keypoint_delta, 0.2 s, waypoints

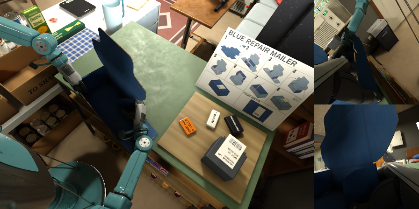R -73 703 400, -64 44 63, 51 -37 78, 44, tips 23 22 124, 20 83 126, 4 78 125. L -296 686 458, 4 100 5, -79 0 61, 16, tips 24 -33 127, 19 -63 123, 5 -65 127. Base. Camera 720, 8 86 50, 100 -9 0

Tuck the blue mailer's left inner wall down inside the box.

R496505502497504494502499504t491492500i501497500m500500500 L499509501515500494490500511t486476493i502503500m500508497 B500500500
